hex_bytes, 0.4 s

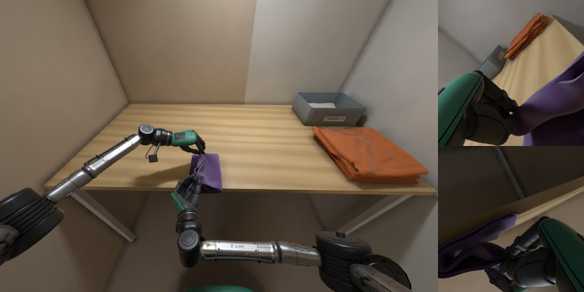R -78 445 311, 32 -10 94, -78 53 32, 0, tips 17 41 125, 22 55 127, 4 53 125, -12 47 122, -27 49 110. L -80 437 457, 45 87 22, -87 48 -10, 1, tips 15 -40 124, 22 -56 127, 2 -54 129, -13 -47 122, -27 -49 110. Base. Head 0 34. Camera 505, 0 66 75, 100 0 0

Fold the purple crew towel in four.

80A8257F88027FC7F4FFF8008008008008008008008008008008008008008008007FF81181380F7F6804FFF800800800800800800800800800800800800800800800800800800800800
